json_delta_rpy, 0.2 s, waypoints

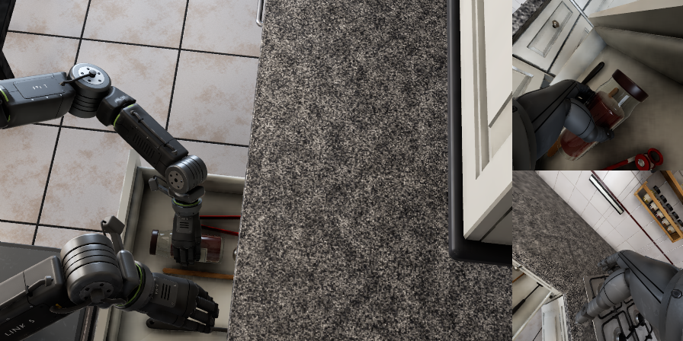R 557 -146 611, 0 0 -100, 100 0 0, 81, tips 13 -10 103, 18 89 104, 3 90 105, -11 90 102, -24 88 86. L 504 130 48, 8 -2 -100, 0 100 -3, 55, tips 13 -7 105, 17 -74 105, 3 -75 105, -10 -74 102, -23 -72 92. Camera 653 -415 1697, 0 41 -91, 99 10 4

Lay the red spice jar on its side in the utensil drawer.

{"right": {"position": {"x": -0.5, "y": 0.1, "z": 0.3}, "rotation": {"roll": 0.1, "pitch": -0.1, "yaw": 0.0}}, "left": {"position": {"x": -0.2, "y": 0.1, "z": 1.9}, "rotation": {"roll": 0.0, "pitch": -0.1, "yaw": 0.0}, "grip": 0.51, "thumb": {"thumb_x": 1.0, "thumb_y": -45.9, "thumb_z": -14.9}, "index": {"index_x": -0.6, "index_y": 26.1, "index_z": -4.0}, "middle": {"middle_x": 0.1, "middle_y": 13.8, "middle_z": -2.0}, "ring": {"ring_x": 0.8, "ring_y": 7.1, "ring_z": -0.2}, "little": {"little_x": 0.1, "little_y": 2.2, "little_z": 0.4}}}
